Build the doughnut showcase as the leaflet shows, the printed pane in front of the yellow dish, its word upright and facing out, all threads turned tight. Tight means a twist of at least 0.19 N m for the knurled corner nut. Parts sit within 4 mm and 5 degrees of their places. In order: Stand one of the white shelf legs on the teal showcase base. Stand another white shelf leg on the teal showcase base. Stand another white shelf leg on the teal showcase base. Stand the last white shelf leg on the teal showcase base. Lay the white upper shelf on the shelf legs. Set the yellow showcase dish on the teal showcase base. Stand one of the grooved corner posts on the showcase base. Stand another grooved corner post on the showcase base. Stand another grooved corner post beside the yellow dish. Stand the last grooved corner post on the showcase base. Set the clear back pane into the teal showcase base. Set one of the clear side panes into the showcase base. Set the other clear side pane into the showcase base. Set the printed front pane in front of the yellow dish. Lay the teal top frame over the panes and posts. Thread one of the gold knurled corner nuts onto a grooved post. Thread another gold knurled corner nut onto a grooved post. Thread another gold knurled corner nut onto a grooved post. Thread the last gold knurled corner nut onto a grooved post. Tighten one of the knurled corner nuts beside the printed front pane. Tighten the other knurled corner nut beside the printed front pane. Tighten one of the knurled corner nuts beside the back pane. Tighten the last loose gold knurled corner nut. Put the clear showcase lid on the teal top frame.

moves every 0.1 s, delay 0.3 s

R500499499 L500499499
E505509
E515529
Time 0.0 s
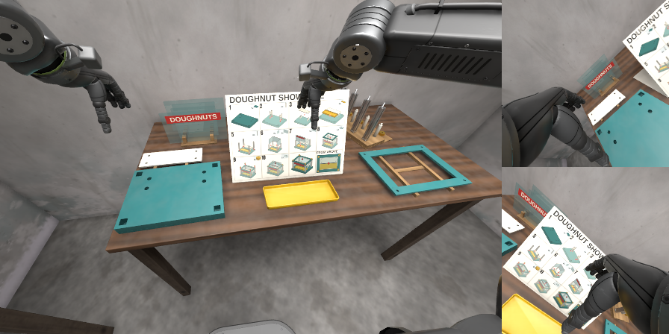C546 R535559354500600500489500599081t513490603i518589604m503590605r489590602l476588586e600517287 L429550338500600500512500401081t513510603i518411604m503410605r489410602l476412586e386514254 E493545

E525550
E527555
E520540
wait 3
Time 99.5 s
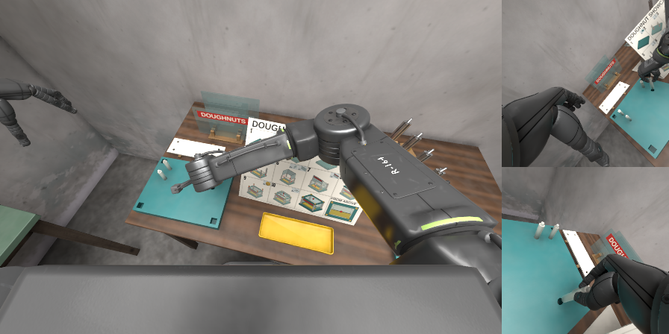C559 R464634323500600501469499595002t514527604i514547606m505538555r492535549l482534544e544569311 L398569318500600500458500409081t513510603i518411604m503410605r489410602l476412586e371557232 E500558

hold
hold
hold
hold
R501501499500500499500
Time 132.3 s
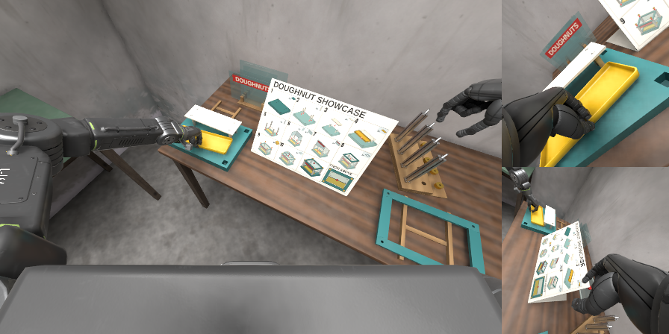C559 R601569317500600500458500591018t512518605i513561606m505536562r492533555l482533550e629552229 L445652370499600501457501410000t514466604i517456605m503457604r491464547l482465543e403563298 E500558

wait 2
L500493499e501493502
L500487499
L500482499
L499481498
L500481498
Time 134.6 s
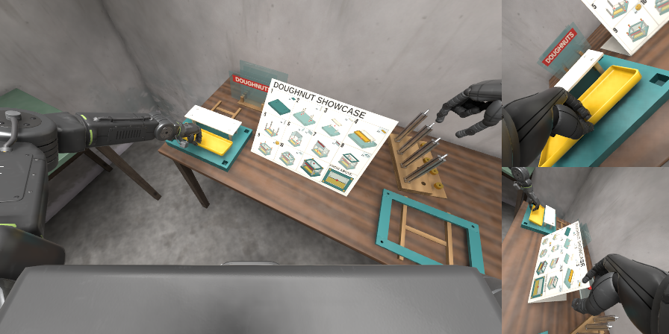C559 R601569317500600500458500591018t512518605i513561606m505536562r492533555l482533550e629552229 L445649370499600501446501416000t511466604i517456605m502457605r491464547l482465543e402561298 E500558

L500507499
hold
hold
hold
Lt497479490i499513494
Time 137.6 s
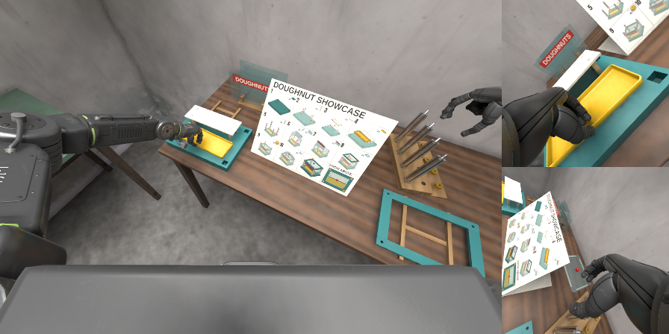C559 R625582331499600500483500598044t513513604i520570605m505570605r492534555l482533550e629550234 L445648370499600501444501417011t511473604i515449605m502450605r491464548l482466544e403562298 E500558

R547535528501518498500t500502500i500499500m500499500r500499500 L472448469499497499500l500500501e461475462
R544538526500517498500t500506499i500497499m500497499r500500499l501500499 L471449466499497499500i501500500r500501503l500500501e464475458
R539541523500516498500t500501500i500499500m500499500r500499500l501500500 L470450465499498500500r500500502l501500503e467480456
R528540517501513499500t500499500i500499500m500499500 L470451465499498500500
R516535509r500500501l500500501 L469452465499497500500
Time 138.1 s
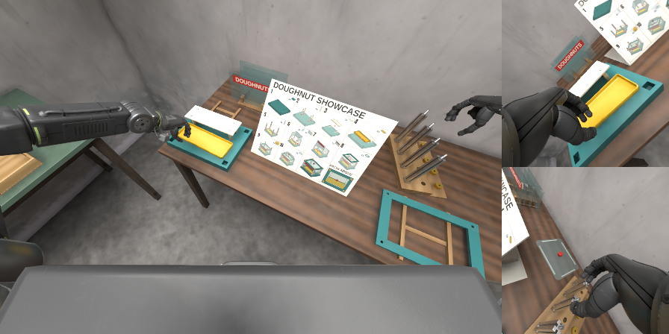C559 R645596344499600500507500600041t513513604i520567605m505567605r492534555l482533550e629548246 L437629362499600502447501415016t512475604i519446606m505446605r492467554l482467547e390551288 E500558

R507524503501505499500 L469452464
R502513500 L469452463499497499500
L469452463
L468453464499497500500
L468453464
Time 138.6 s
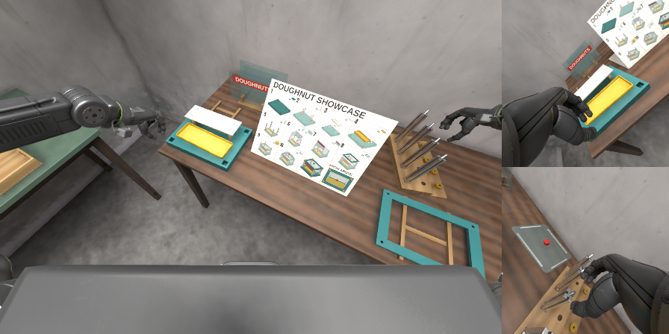C559 R654610349499600500521500598040t513513604i520566605m505566605r492534556l482533550e626550257 L425609348499600502450501413016t512475604i520446605m505446605r492466555l482467550e377544268 E500558

R499499499 L468454464499497500500
L468454464
L467454464498497500500
L468454464
L469456465499497500500
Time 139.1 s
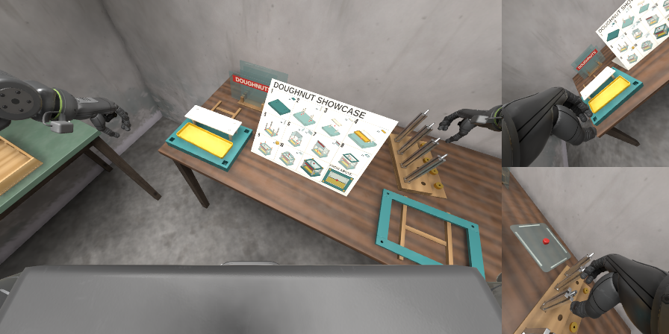C559 R654611349500600500521500598040t513513604i520566605m505566605r492534556l482533550e626550258 L413592335500600502453501412016t512475604i520446605m505446605r492466555l482467550e371547247 E500558

L473462469e502514481
L478470475e501509485
L486481484499499500500e501505493
L493490491
hold
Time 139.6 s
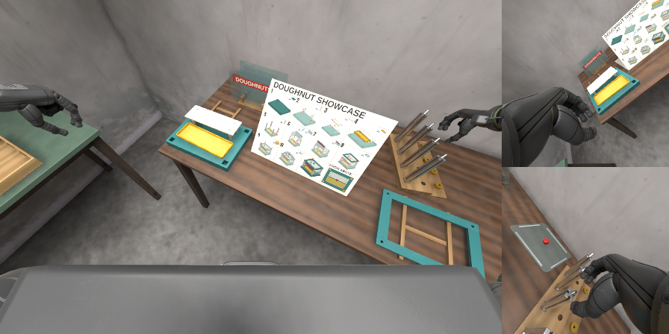C559 R654611349500600500521500598040t513513604i520566605m505566605r492534556l482533550e626550258 L400573320500600501457501410016t512475604i520446605m505446605r492466555l482467550e370553233 E500558

hold
hold
R500508500500499500500
R500518500
R500527500
R500530500500499500500
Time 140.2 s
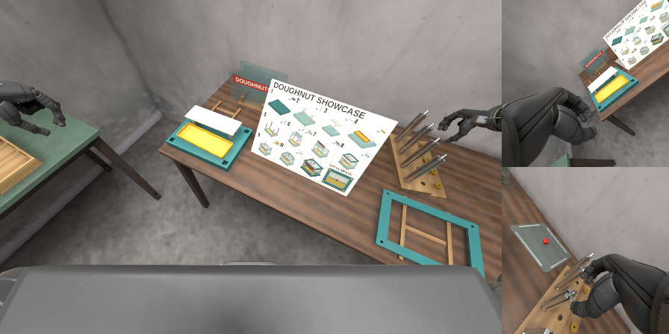C559 R654611349500600500521500598040t513513604i520566605m505566605r492534556l482533550e626550258 L398570317500600500458500409016t512475604i520446605m505446605r492466555l482467550e371555231 E500558

R500529499
R499525499
R500517498
hold
hold
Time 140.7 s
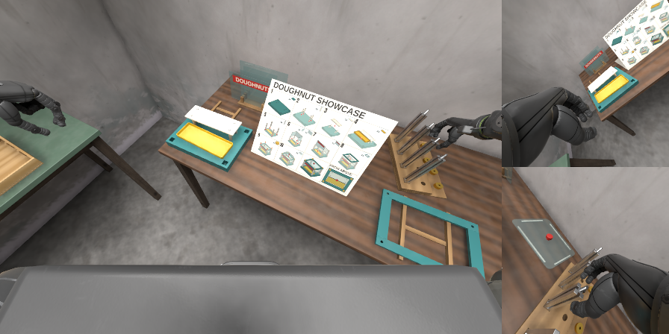C559 R654621350500600500520500598040t513513604i520566605m505566605r492534556l482533550e625553262 L398569318500600500458500409016t512475604i520446605m505446605r492466555l482467550e371555231 E500558

hold
hold
Rt500505500i500495500m500495500
hold
Ri500495500m500495500
Rt500504500i500495500m500495500
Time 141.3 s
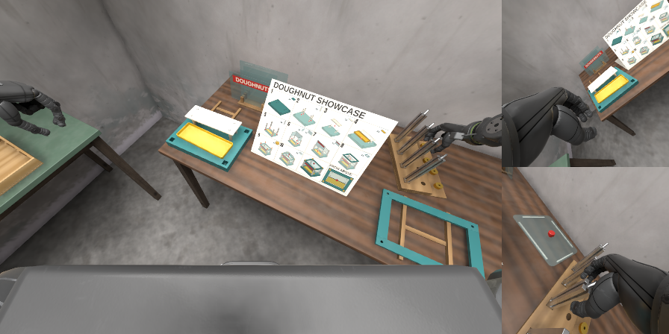C559 R654626350500600500520500598040t513513604i520566605m505566605r492534556l482533550e625555263 L398569317500600500458500409016t512475604i520446605m505446605r492466555l482467550e371555231 E500558

Rt500504500i500495500m500495500
Ri500495500m500495500
Rt500504500i500495500m500495500
Rt500504500i500495500m500495500
Rt500504500i500495500m500495500
